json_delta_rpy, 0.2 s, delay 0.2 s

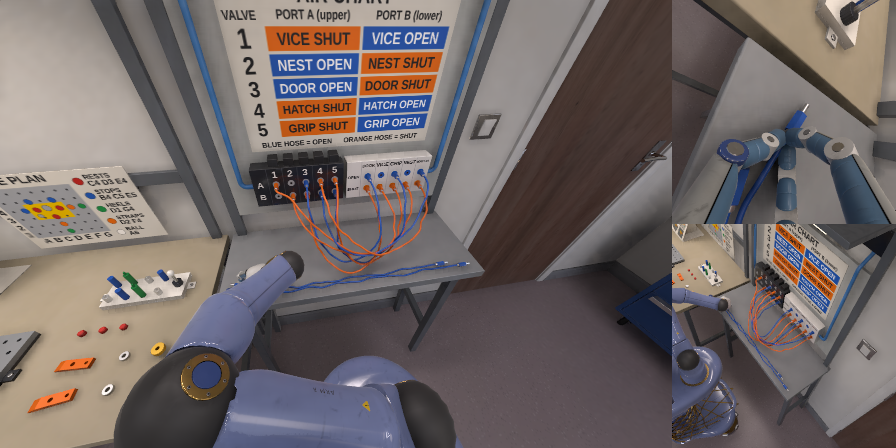R 459 338 16, 36 60 -72, 93 -14 35, 3, tips 0 -6 147, 8 5 146, -9 9 148. Base. Head -10 41. Camera 23 136 617, 74 -13 -66, -18 -98 0

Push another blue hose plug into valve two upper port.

{"arm": {"position": {"x": -1.4, "y": -1.6, "z": 12.2}, "grip": 0.00}}
